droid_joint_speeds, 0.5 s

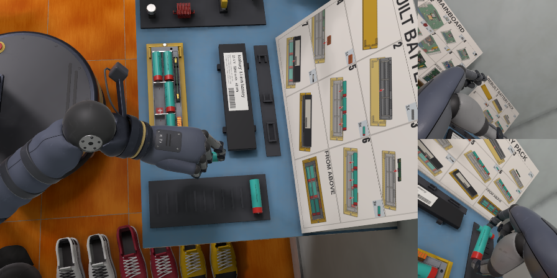R joints 18 48 -7 116 26 -71 26, 575 -366 86, 32 -11 -94, 94 -4 33, 40, tips 16 9 125, 16 84 126, 7 45 63, -10 43 56, -22 42 50. L joints 49 42 -40 140 13 -63 145, 503 59 348, 46 -89 7, -89 -45 3, 96, tips 15 12 123, 21 -106 124, 4 -106 125, -13 -107 122, -28 -104 102. Torso joints 603. Base. Camera 538 -544 808, 7 28 -96, 100 -3 7

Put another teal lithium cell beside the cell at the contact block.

[-0.14, 0.50, -0.07, 0.00, 1.08, 0.59, -1.29, 0.74, 0.000, 0.000, 0.000, 0.000, 0.000, 0.000, 0.000, 0.000, 0.000, 0.000, 0.000, 0.000, 0.000, 0.000, 0.000, 0.00, 0.00, 0.00, 0.00, 0.00, 0.00, 0.00, 0.00, 0.000, 0.000, 0.000, 0.000, 0.000, 0.000, 0.000, 0.000, 0.000, 0.000, 0.000, 0.000, 0.000, 0.000, 0.000, 0.000, 0.000, 0.000, 0.000]
